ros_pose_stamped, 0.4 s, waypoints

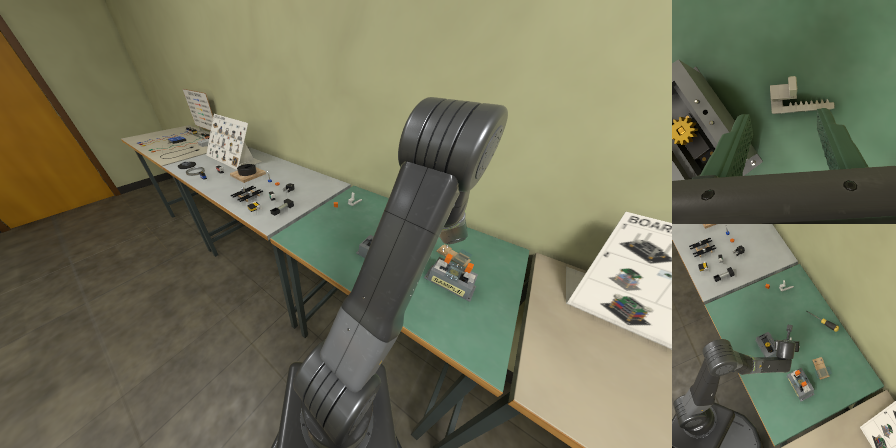R 546 -251 85, 49 17 -86, 33 -94 0, 54. Base. Camera -82 -1 618, 79 1 -61, 1 -100 0
pose: {position: {x: 0.5459, y: -0.2515, z: 0.0847}, orientation: {x: -0.950, y: -0.162, z: -0.264, w: 0.045}}
gripper: {position: 0.0540}
base: {forward: 0.0000, left: 0.0000, turn_left: 0.000}

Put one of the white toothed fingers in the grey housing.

pose: {position: {x: 0.5845, y: -0.2367, z: 0.0304}, orientation: {x: -0.950, y: -0.161, z: -0.265, w: 0.045}}
base: {forward: -0.0001, left: 0.0000, turn_left: 0.000}
